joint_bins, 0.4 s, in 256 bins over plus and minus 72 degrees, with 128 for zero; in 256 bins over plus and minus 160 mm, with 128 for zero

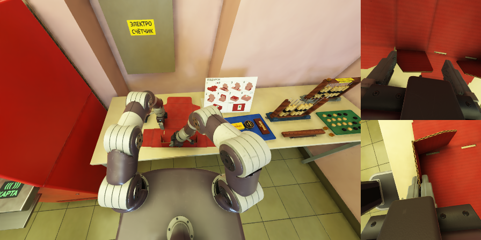R joints -24 26 69 67 84 27 -145, 371 62 55, 1 50 -87, 100 0 1, 7. L joints -5 53 27 64 5 33 -91, 545 133 72, 4 -5 -100, -100 2 -4, 94. Torso joints 782. Base. Head 0 54. Camera 15 0 848, 58 0 -81, 0 -100 0

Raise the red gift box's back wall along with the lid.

128 128 128 128 128 128 128 0 130 110 138 146 138 121 116 183 128 128 128 128 128 128
